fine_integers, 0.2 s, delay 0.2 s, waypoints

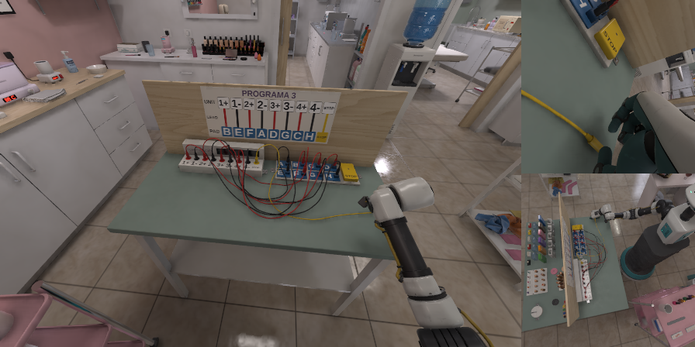R 521 -490 26, -7 -37 -93, 98 -19 0, 10, tips 18 29 106, 17 65 108, 6 44 74, -10 40 66, -21 39 59. Base. Head -6 35. Camera 141 -14 567, 74 -8 -67, -10 -99 1
52081,-48978,2576,22082,18271,-4236,1016,1752,2936,10639,1745,6528,10773,627,4377,7414,-972,3993,6576,-2092,3911,5939,0,0,0,-1012,6031

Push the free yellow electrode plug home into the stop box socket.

52020,-48987,-158,21966,18358,-4133,1076,1730,2891,10680,1724,6616,10751,614,4329,7379,-979,4081,6477,-2142,3924,5887,-3,1,2,-1018,6031
